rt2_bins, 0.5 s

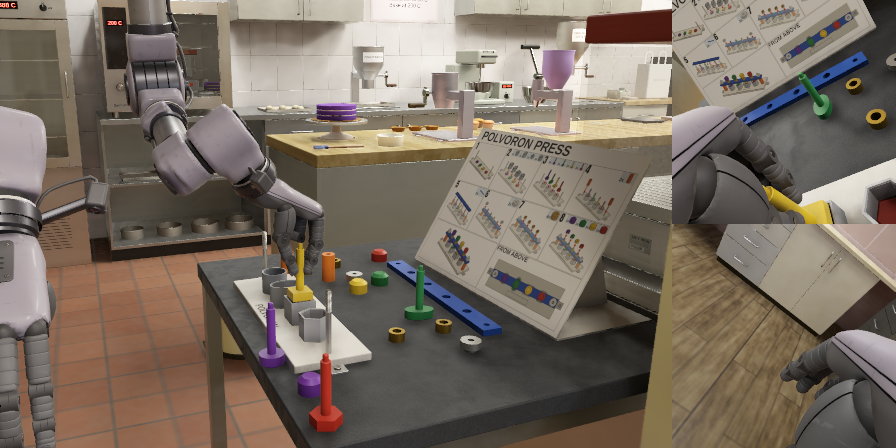R 620 59 124, 0 0 -100, 100 0 0, 96, tips 15 -12 123, 26 105 124, 5 106 125, -16 106 122, -40 102 103. L 285 396 98, 0 1 -100, 25 -97 -1, 3, tips 15 -37 124, 21 -56 126, 5 -53 125, -12 -43 56, -28 -40 51. Base. Camera 1143 117 397, -90 35 -25, 37 93 0

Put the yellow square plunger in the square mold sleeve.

0 128 128 128 128 128 128 0 128 128 128 128 128 128 128 128 128 128 128 128 128 128 128 128 128 119 128 128 128 255 128 128 128 128 128 128 128 128 128 128 128 128 128 128 128 128 128 128
